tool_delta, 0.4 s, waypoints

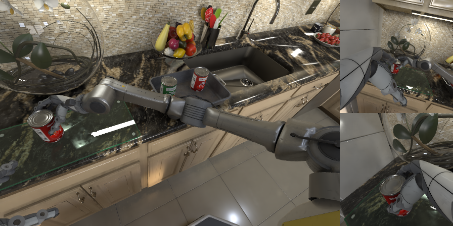R -387 523 355, -63 59 -50, -67 -9 73, 83, tips 11 1 134, 25 100 136, 7 101 135, -11 101 131. L -224 361 89, 32 65 69, 82 18 -54, 104, tips 9 10 133, 25 -112 135, 6 -113 135, -11 -113 131. Camera 619, 8 77 64, 99 -11 0

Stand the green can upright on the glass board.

R524498414498499503512t499495500i500507500m500506500r500506500 L500500500500500500500
